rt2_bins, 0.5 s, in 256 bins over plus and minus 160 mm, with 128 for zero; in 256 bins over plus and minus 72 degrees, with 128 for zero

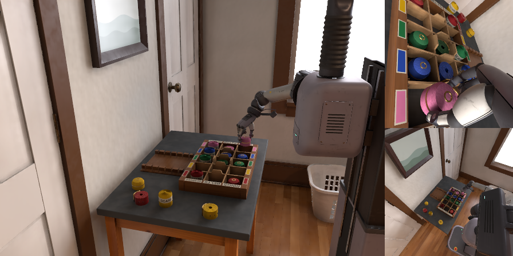R 257 -488 90, 0 0 -100, 80 60 0, 29, tips 13 11 105, 13 66 105, 5 38 53, -8 36 47. Base. Camera 281 902 679, 14 -92 -36, -99 -15 -2

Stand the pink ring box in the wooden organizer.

0 130 128 87 128 128 128 214 128 128 128 128 128 128 128 128 128 128 128 128 128 128 128
